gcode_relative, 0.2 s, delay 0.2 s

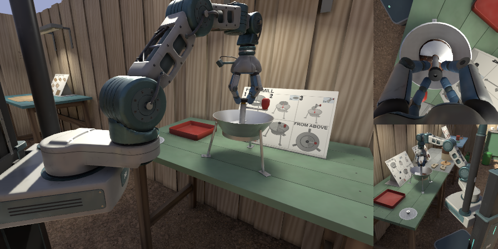R 617 182 254, 0 0 -100, 91 41 0, 41, tips 0 -30 158, 30 0 158, 0 30 157, -30 0 157. Base. Camera 243 -495 373, 20 94 -29, 98 -21 -1

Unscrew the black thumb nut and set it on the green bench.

G91 G1 X0.0 Y0.2 Z0.5 A0.0 B0.0 C-23.2 S41.7
